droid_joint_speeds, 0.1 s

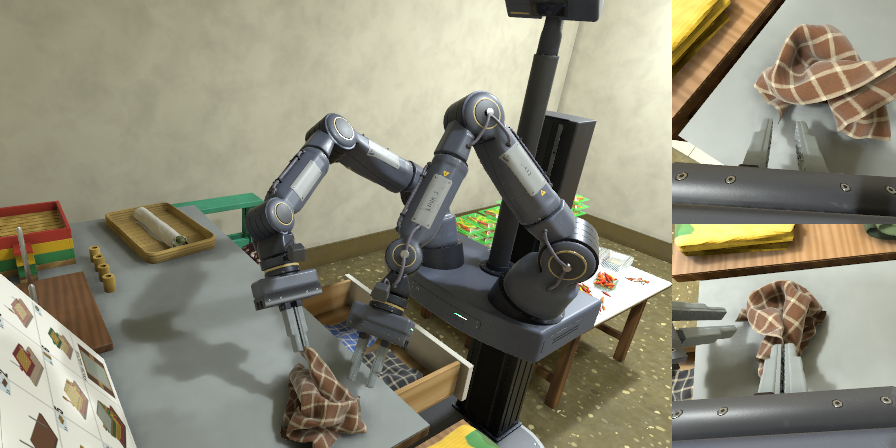R joints -2 62 26 61 -7 53 -71, 621 56 882, 6 62 -78, 100 -6 3, 2. L joints -59 61 -53 110 -23 8 74, 536 128 824, 56 26 -79, 42 -91 0, 24. Torso joints 444. Base. Camera 997 604 1390, -57 -72 -39, -80 59 7

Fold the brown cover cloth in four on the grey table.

[0.00, 0.00, 0.00, 0.00, 0.00, 0.00, 0.00, 0.98, 0.05, 0.04, 0.01, -0.03, 0.00, -0.03, 0.00, 0.78, 0.000, 0.000, 0.000, 0.00]
